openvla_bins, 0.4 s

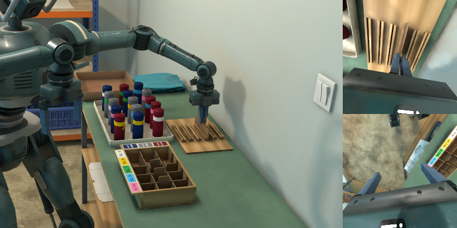R -306 25 1475, -6 91 40, 59 -29 75, 110. L 124 23 2099, -6 92 39, 96 -6 27, 5. Base. Camera 921, 6 -91 -40

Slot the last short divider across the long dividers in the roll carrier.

128 128 128 128 128 128 255 128 122 125 128 128 128 0 128 128 128
